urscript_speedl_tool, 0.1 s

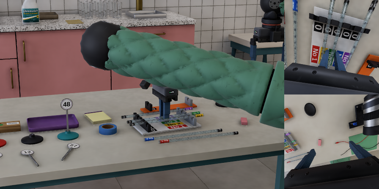R 453 364 1655, 0 100 0, 97 0 23, 110. L 79 545 1564, 1 100 0, -37 0 93, 18. Camera 574, 0 28 96, 100 0 0

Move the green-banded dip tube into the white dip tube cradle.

speedl(in_tool([0.000, 0.000, 0.000, 0.00, 0.00, 0.00]), a=5) # right
rq_move(0) # right
speedl(in_tool([-0.004, 0.002, -0.050, 0.00, 0.00, 0.00]), a=5) # left
rq_move(212) # left
